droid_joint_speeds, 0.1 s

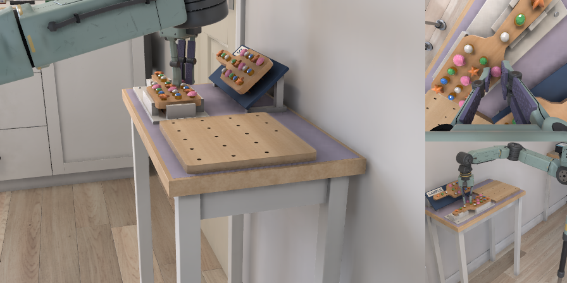R joints -7 101 -87 81 -79 94 -46, 611 437 48, 0 0 -100, 71 71 0, 18. Torso joints 543. Camera 412 -730 317, 21 92 -34, 97 -23 0

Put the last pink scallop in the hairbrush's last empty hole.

[0.00, -0.07, -0.07, 0.01, -0.06, -0.07, 0.00, 1.00, 0.000]
